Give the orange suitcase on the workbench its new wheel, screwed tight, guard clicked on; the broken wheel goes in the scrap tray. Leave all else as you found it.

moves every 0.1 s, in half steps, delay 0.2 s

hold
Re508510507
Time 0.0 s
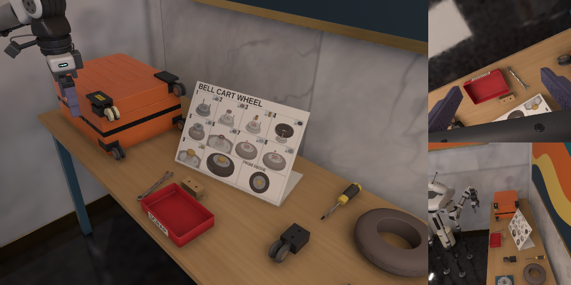C534 R410597429500600501451500587110e334572465

Re523528520
Re535542528
Re530534521
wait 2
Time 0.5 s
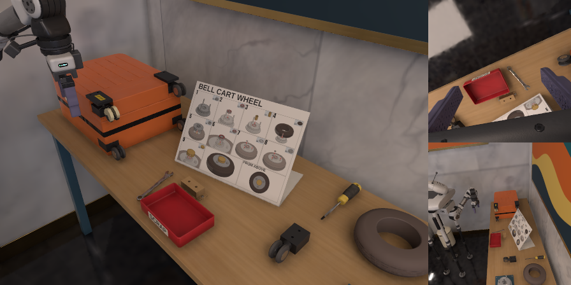C534 R410597429500600500451500587110e337576468

hold
B501499501
B503496502
B506491504
B510486506
B513481508
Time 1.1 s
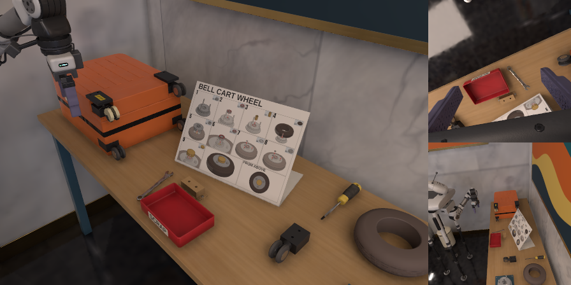C534 R410597429500600501451500587110e339578470

B516477510
B518474511
B521470513
B523467515
B526463517
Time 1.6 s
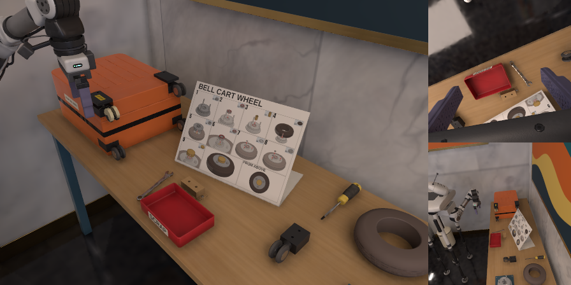C534 R419597428500600501448500586110e347578466

B528461517
B530458518
B531457519
B532455521
B533454521
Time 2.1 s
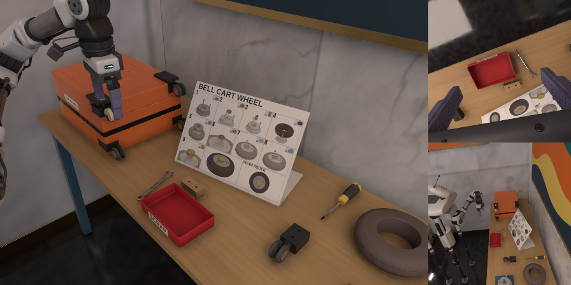C534 R435597425500600501444500583110e361578460

B534453521
B534453521
B534453521
B533453521
B532454520
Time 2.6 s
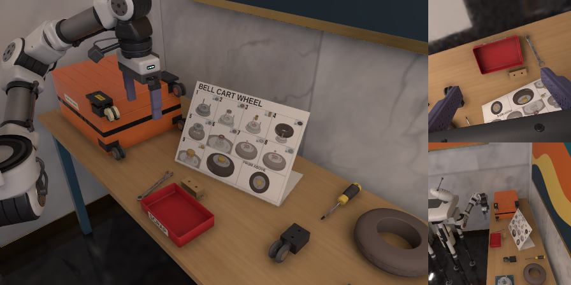C534 R456597424500600501438500578110e380578453

B531456520
B530458519
B529460518
B527462516
B525465515
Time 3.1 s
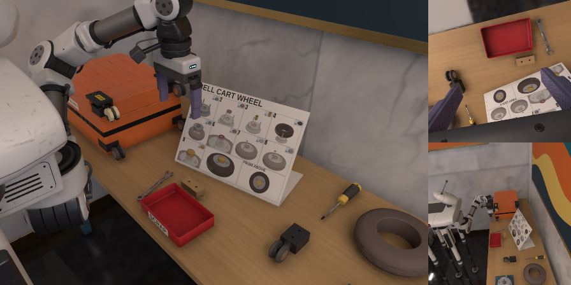C534 R477597425500600501432500574110e398578448

B522469514
B519473513
B516477511
B514480509
B511484507
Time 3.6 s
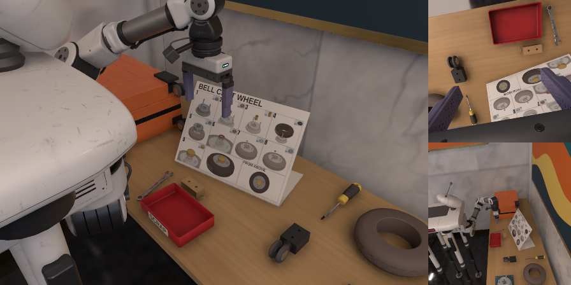C534 R492597426500600501429500570110e413578445

B508489505
B504494502
hold
hold
hold
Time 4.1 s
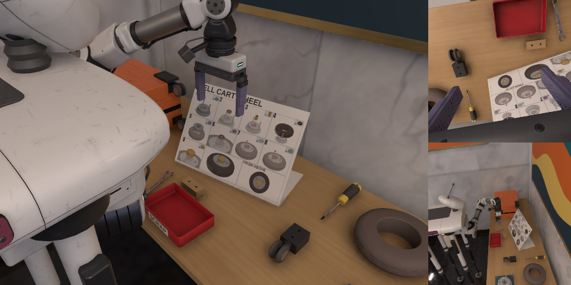C534 R498597427500600501427500568110e419578444

hold
hold
R541520507500502500493
R581542513500504500485
R607556516
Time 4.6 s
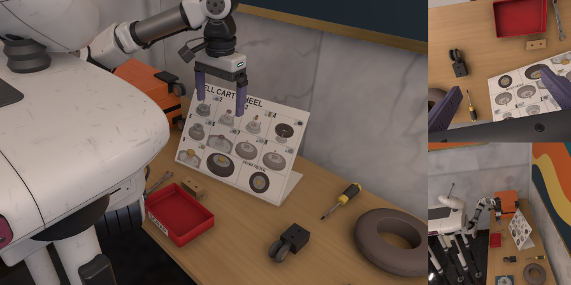C534 R499597427500600501427500569110e419578444

R607554516500504500478
R605552517e586504514
R607554516499504498492
R608554518499504498500
R607554516501506497493
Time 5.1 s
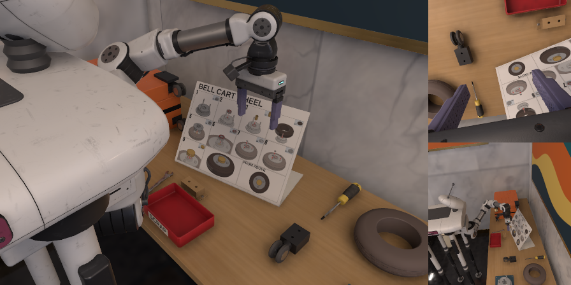C534 R524610430499600500429500571082e438580449

R605554517502504499500
R607554516502504499493
R608554518500504500500
R608554518499504498493
R603558518499504498500
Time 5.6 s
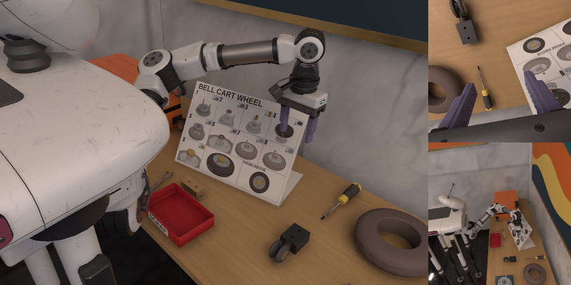C534 R550624434499600500432499574067e461584450

R599562517501504497500
R594572516501504497500
R588580514
R584586513502502499500
R581588513502504499500
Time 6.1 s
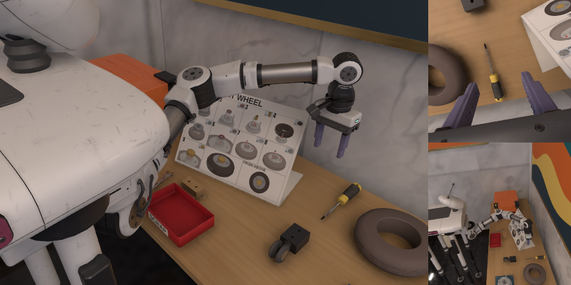C534 R575639438500600499435500576060e484593446

R579590513
R578592514
R572594512501502497500
R564588509
R539558508
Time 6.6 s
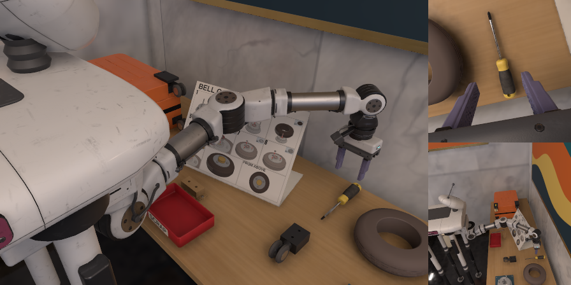C534 R595661441499600500437500577060e503606437

R517526503500502500500
hold
R500500500
hold
hold
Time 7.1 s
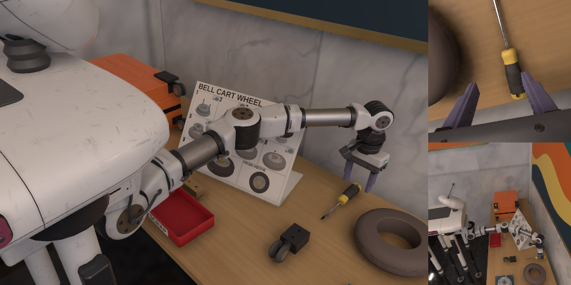C534 R602671442500600500438500579060e512613430

R506530531502494499500
R509562556502492499500
R507574552500492500500
R506560526
R503550507
R501546502
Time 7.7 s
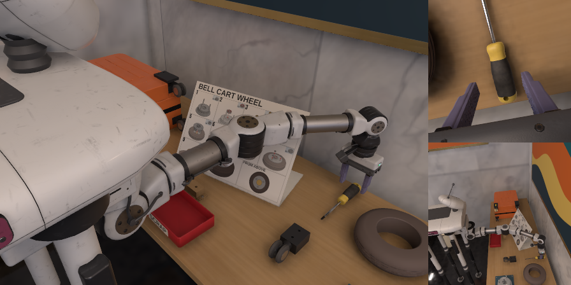C534 R603681450500600500435500576060e515619427

R500532500
hold
hold
R500500500500500500460
R500500500500500500460
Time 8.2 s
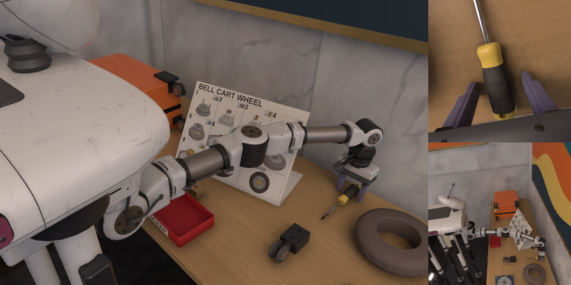C534 R603690451500600500435500576060e516624425

R500500500500500500460
hold
R500500500500500500460
R500500500500500500460
R500500500500500500490
R500500500500500500490
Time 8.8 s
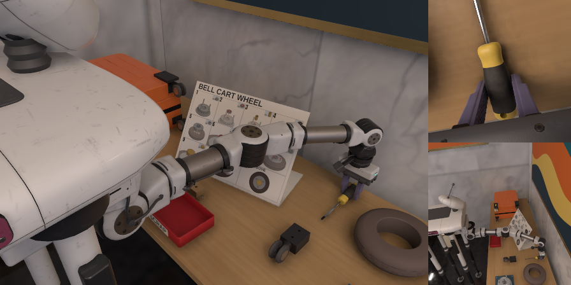C534 R603690451500600500435500576033e516624425

R500500500500500500490
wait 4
R500452500
R500402500
R500366500
R498370501
R500374500
R500376500
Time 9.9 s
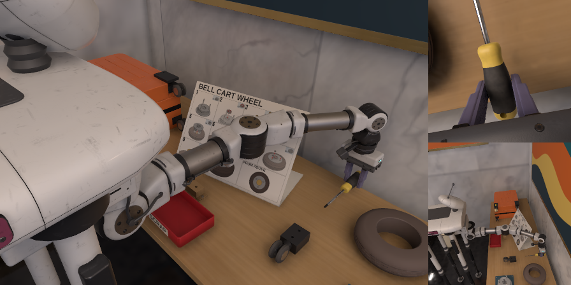C534 R603674451500600500435500576033e516616426

R501384497
R499398498e545458417
R498436496e536476432
R497474499500500500500e517492465
hold
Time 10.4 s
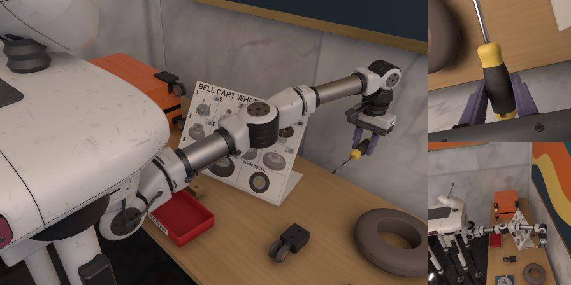C534 R603645451500600500435500576033e522602414

hold
hold
R495498494500494500500e469492552
R485496487500486500500e440488593
R473496484498482501500
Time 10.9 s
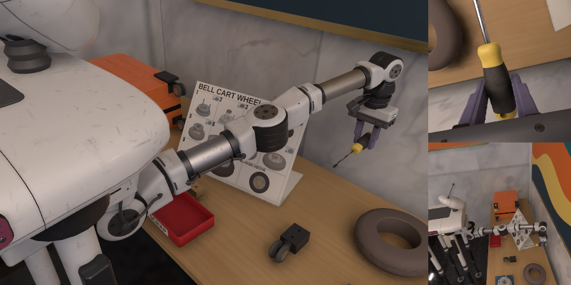C534 R603641450500600500435500576033e524601410

R475492481498482501500
R477494480498484501500
R478492482500484500500
R475492485500482500500
R477494484498482501500
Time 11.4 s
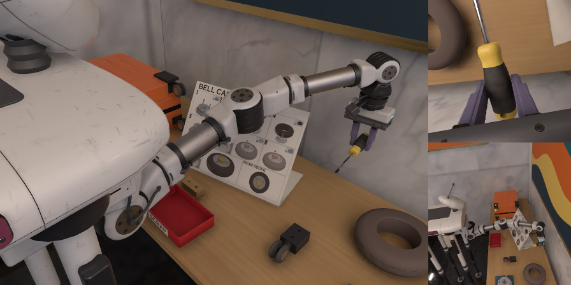C534 R598640446500600500425500566033e511599427

R475494481498480501500
R453488462498462501500
R424478438500440500500
R404472428499426503500
R402472429499422503500
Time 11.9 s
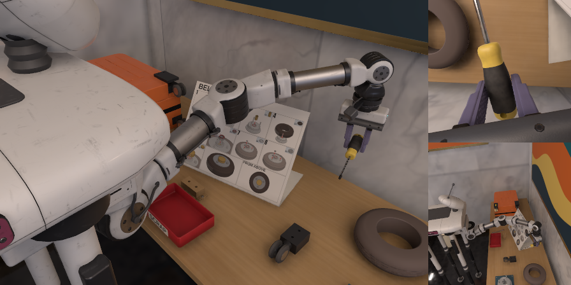C534 R591638441500600500413500550033e502596435

R413476446496422502500
R423480463498422501500
R429480476498420501500
R430480478499420503500
R430478478498420501500e442494518
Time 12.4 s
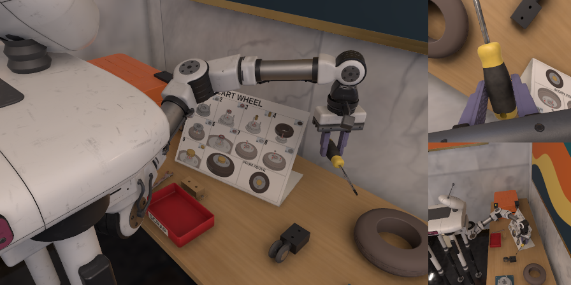C534 R569632427500600500401501487033e481588445

R431478480498422501500e443494516
R432480481498422501500e441488510
R431480480499420503500e443490509
R430480478500420500500e442492508
R433482481500424500500e443492507
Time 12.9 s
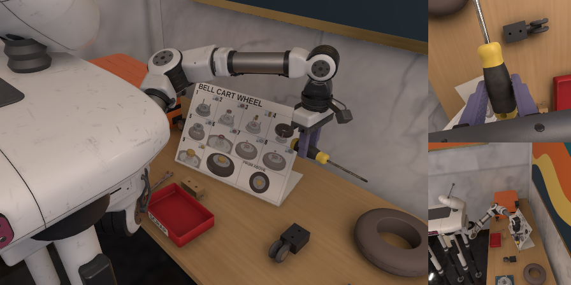C534 R552627422500600500431500427033e466583448

R455486488500448500500e461494503
hold
R499500498
hold
R500500500
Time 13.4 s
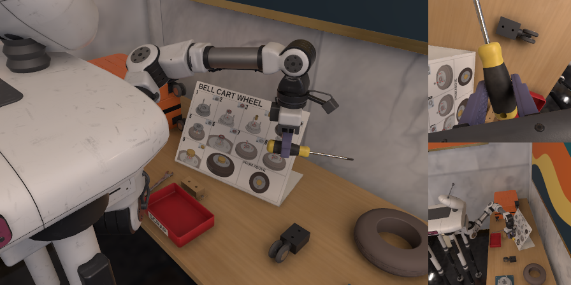C534 R538624418500600500476500403033e455581450

B499502502
B498506507
B495513516
B492521526
B489528535
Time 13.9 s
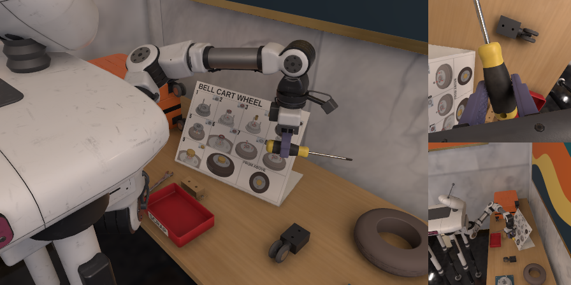C534 R537624419500600500476500403033e453581450

B486533542
B484537548
B483541551
B482542553
B482542554
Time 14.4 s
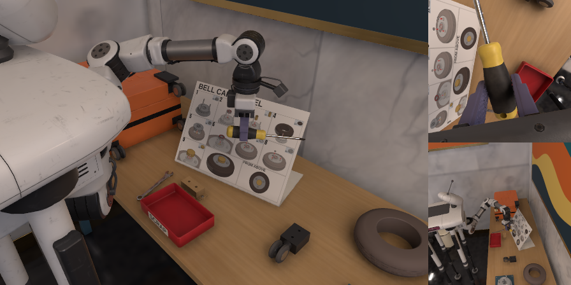C534 R511624440500600500488500401033e423581460

B482541553
B484539549
B486534543
B488529537
B491522529
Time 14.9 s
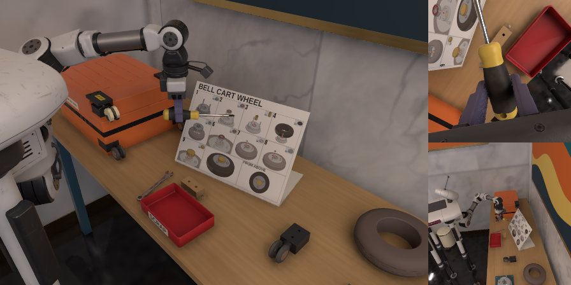C534 R466624464500600500506500400033e377581468

B494516520
B497508510
hold
hold
hold
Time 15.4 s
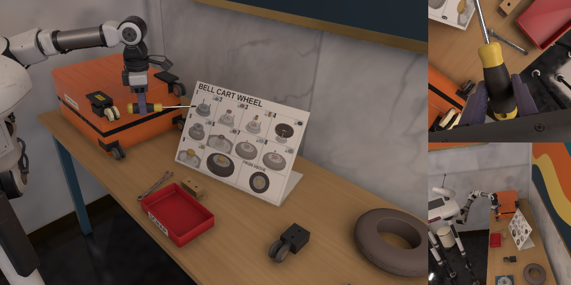C534 R442624473500600500515500401033e353582469

hold
hold
hold
R483496543500460500500
R466494587500422500500e479508497
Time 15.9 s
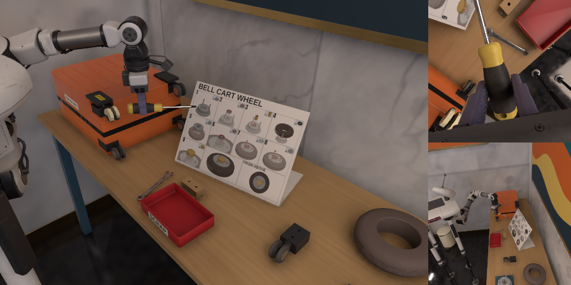C534 R443624472500600500515500401033e353581469

R454494613500398500500e475512499
R455496610500398500500e482504495
R454492613500398500500
R455492612502398499500
R455492612503398501500e505500502
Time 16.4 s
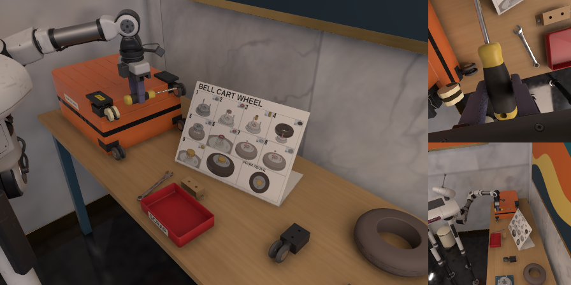C534 R435623491500600500569500428033e349582468

R455494612501398502500e515514513
R455494612500398500500e522512514
R455494612500398500500
R455492610503398501500
R458492604503404501500
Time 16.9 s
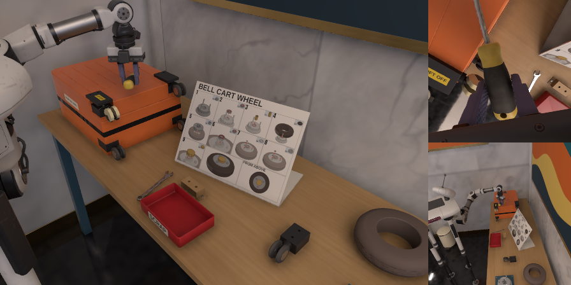C534 R424621519500600499600500507033e352582469

R473494568503438501500
R491498528500474500500
hold
hold
hold
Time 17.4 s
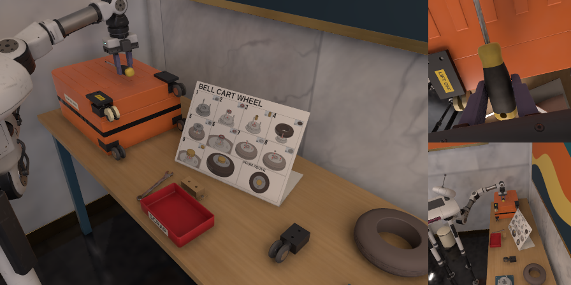C534 R416620539500600500576500565033e360583471

hold
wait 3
R524530526
R542560551501498502500
R544572552501496502500
R528560536
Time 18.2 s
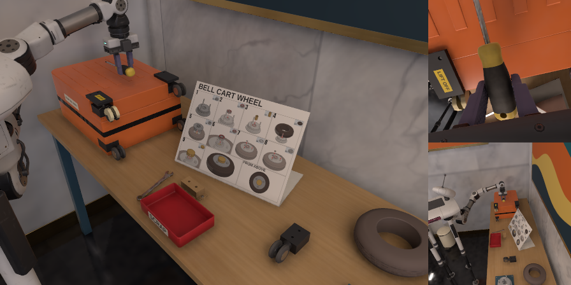C534 R417621540501600500576500565033e362584472

R512544516
R505538506502500499525
R500524500
hold
R500500500
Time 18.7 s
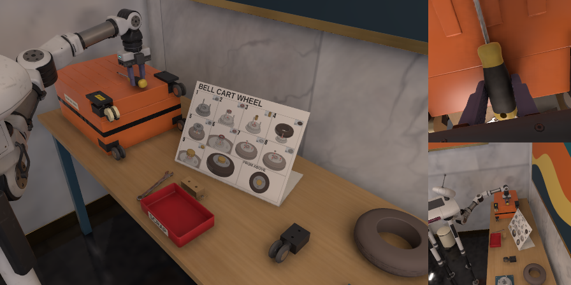C534 R424636548500600500575500566033e371592476

hold
hold
hold
hold
R493460494
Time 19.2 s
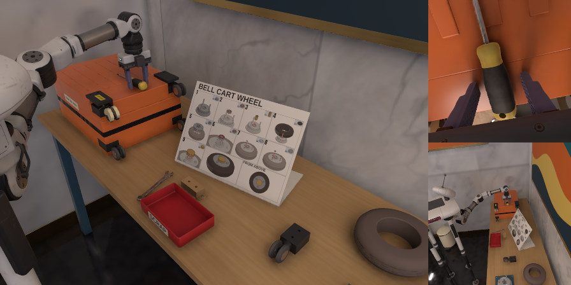C534 R424637548500600500575500566058e370592476

R481428487500500500505
R449436471
R419478454500500500509
R398504444
R396506439497500499512
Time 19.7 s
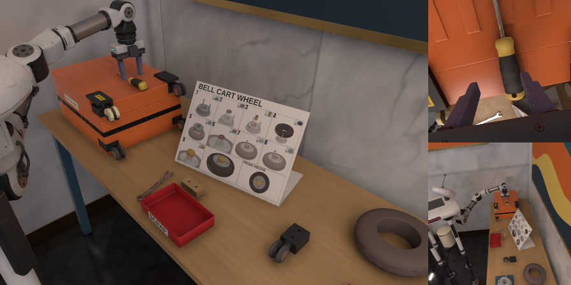C534 R418627544500600501575500566058e367587474

R395506437
R399510441
R424522456
R456534472
R483544488
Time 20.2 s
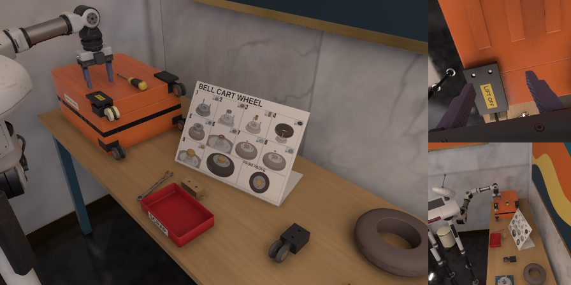C534 R392629530500600500575499566071e337583462

R494546496
R498532501
R500514500
hold
R500500500500500500460
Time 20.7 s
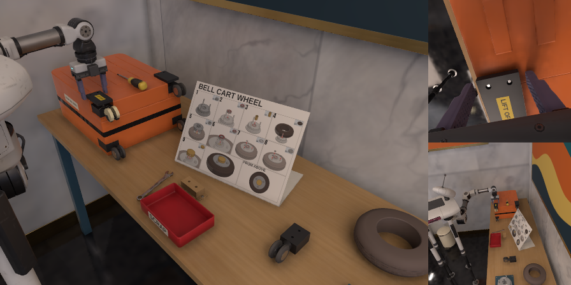C534 R389638528500600500575500566071e329587459

R500500500500500500460
R500500500500500500460
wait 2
R500500500500500500460
R500498500500500500490
R500494500500500500490
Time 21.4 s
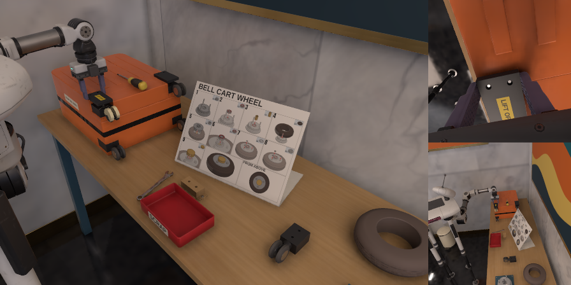C534 R389638528500600500575500566056e329587459

R500486500500500500490
R500480500
R500474500
R500476500
R501470502
R500476500
hold
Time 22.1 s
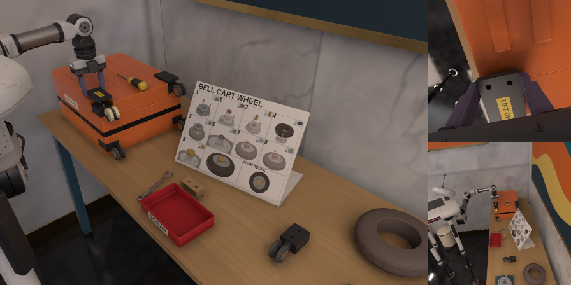C534 R389634528500600500575500566055e330585459

hold
hold
hold
R534504530
R565510558
R572518563
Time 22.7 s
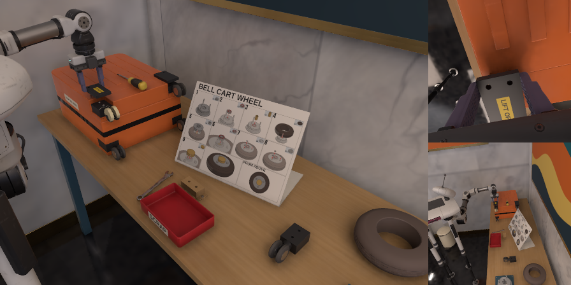C534 R389631528500600500575500566055e331584459

R550522545
R526526523
R511530508502500499513
R502522504
R500508500
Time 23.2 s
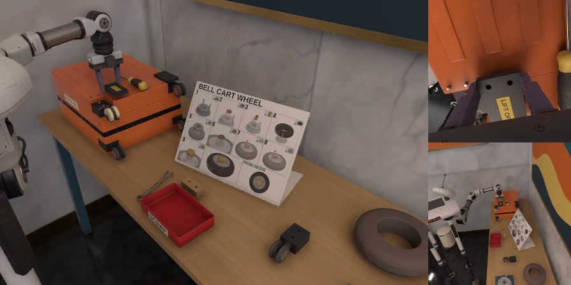C534 R401635539500600499575500566055e345588469

hold
hold
hold
R504464503504500503500
R509432505511500508500
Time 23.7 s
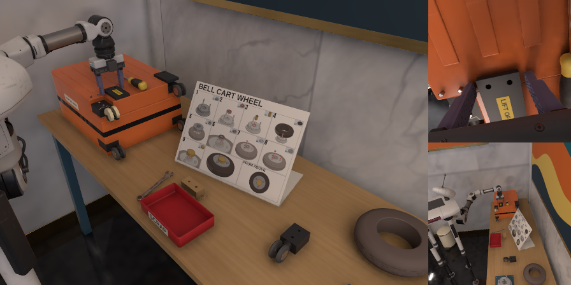C534 R402638539500600500575500566068e345589469

R517430512526500523500e529454491
R521458517540500538500e530472497
R528476522548500546500e532490507
R531478523551500547500e539492508
R529482524554500548500e543496511
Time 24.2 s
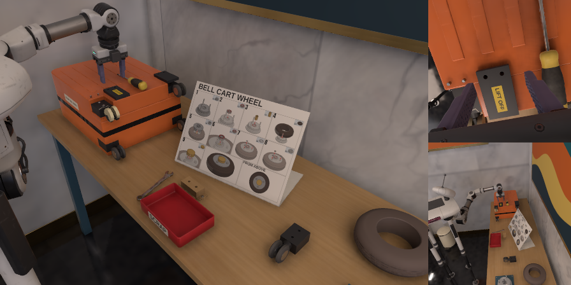C534 R404627541486598516575500566068e349582468

R529486524554500548493e551494509
R529492524554500548500e558492510
R529496524554500548489
R528502522553500546500
R528504522551500547486
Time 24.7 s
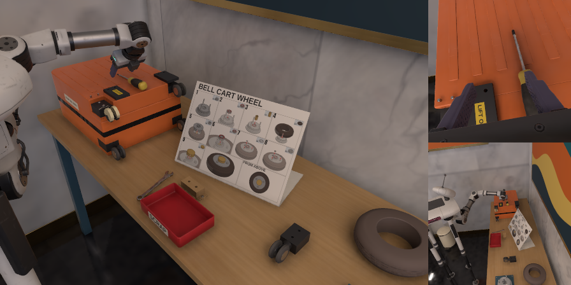C534 R412622547452568555575500566068e361580470

R528504522551500547500
R527504520550500545500
R519504513533500528500
hold
R500496500501500502500
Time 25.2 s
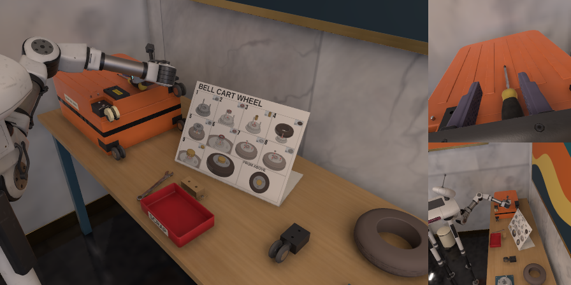C534 R419623552435515574575500566052e379584473

hold
hold
R498532501
R497558499
R499566498
